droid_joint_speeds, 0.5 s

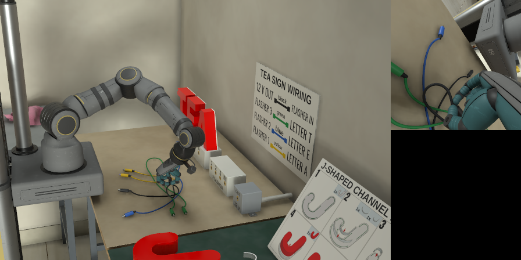R joints -18 66 -67 97 -122 -98 -53, 387 -138 58, 28 25 -93, -91 39 -17, 0, tips 14 30 90, 16 45 92, 6 38 53. Torso joints 569. Base. Camera -18 -1535 839, 31 88 -37, 95 -32 2

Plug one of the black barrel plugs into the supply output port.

[0.28, 0.05, 0.00, -0.20, 0.52, 0.10, 0.92, 1.00, 0.000, 0.000, 0.000, 0.000, 0.000, 0.000, 0.000, 0.000, 0.000, -0.001, 0.000, 0.000, 0.000]
